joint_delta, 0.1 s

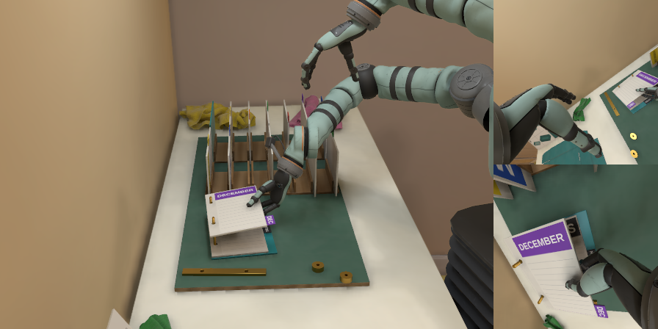R joints 58 74 -64 103 69 -43 -131, 604 -281 86, 92 34 -19, -19 -2 -98, 0, tips 13 34 104, 20 44 106, 6 44 105. L joints 146 27 -92 69 -105 99 -139, 484 -98 444, 0 0 -100, -100 0 0, 81, tips 13 10 103, 18 -89 104, 3 -90 105. Torso joints 232. Base. Camera 875 928 800, -19 -88 -44, -97 23 -3

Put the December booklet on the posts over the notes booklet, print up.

R506493491486529497481500t506535476i495480489m498482488
